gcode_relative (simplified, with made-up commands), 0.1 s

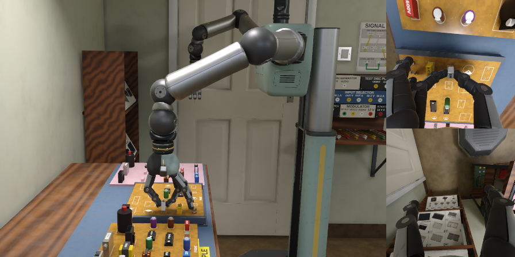R 390 -394 1023, 0 0 -100, 0 100 0, 126, tips 0 -75 145, 23 74 147, 0 74 147, -23 74 147. L 485 557 818, -1 0 -100, 100 0 -1, 7, tips 0 13 144, 23 -79 144, 0 -11 146, -23 -79 144. Base. Camera 410 1599 1237, -1 -98 -19, -100 0 1

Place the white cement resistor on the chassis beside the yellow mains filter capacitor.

T2 G91 G1 X-0.1 Y-1.0 Z0.3 A0.0 B0.0 C0.0 S0.0
